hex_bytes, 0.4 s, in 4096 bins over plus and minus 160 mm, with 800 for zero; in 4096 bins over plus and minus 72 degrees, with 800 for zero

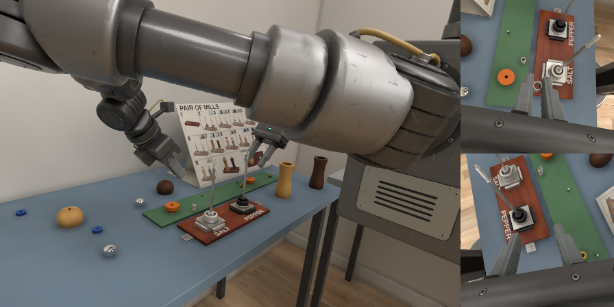R 98 258 828, -49 77 -42, -66 0 75, 47. L -105 244 642, 47 77 44, 68 0 -73, 12. Camera 392, 2 28 96, 100 -9 0

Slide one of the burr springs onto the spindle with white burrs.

82790B69080080080093AA74A216EE80980B7FFEDA
